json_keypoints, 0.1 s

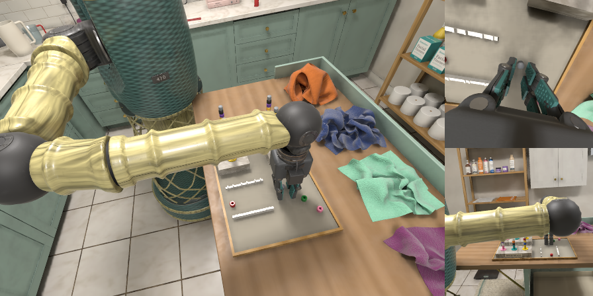R 700 167 854, 0 0 -100, 35 94 0, 21. Camera 932 -66 1383, -63 21 -75, 43 90 -11
{"arm": {"points": [700.1, 166.9, 973.6, 693.2, 147.5, 853.6, 707.7, 186.3, 853.6]}}

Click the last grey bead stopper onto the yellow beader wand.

{"arm": {"points": [699.1, 166.3, 969.7, 692.4, 147.0, 849.7, 707.0, 185.7, 849.8]}}
